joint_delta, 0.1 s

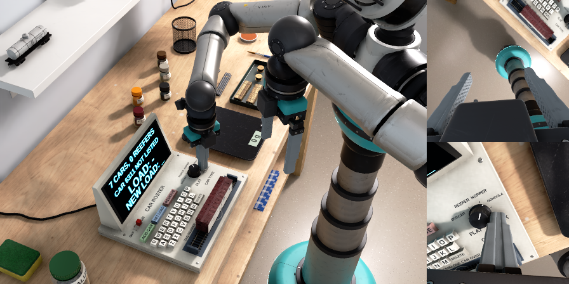R joints 65 50 -84 111 71 -84 -40, 359 -163 43, -1 0 -100, -98 -20 1, 0. L joints 125 45 -92 111 -58 102 -111, 322 130 365, 0 0 -100, 0 -100 0, 80. Torso joints 332. Camera 656 678 1011, -26 -66 -71, -93 36 0

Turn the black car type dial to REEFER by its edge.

R505508495496500511395500 L500499500499500500499500
